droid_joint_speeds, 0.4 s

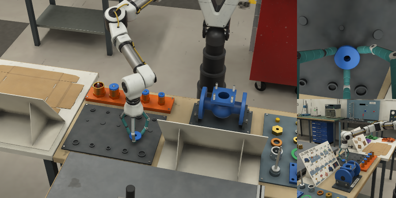R joints 77 40 -94 81 81 -75 -27, 653 -270 13, 0 0 -100, 35 94 0, 48, tips 0 -29 198, 26 16 199, -27 17 199. Torso joints 386. Base. Camera 2029 156 1445, -74 -19 -65, -24 97 -2

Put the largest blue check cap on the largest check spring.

[0.09, 0.13, -0.03, 0.18, 0.04, -0.04, 0.04, 0.81, 0.000, 0.000, 0.000, 0.000, 0.000, 0.000, 0.000, 0.000, 0.000, -0.001, 0.000, 0.000, 0.000]
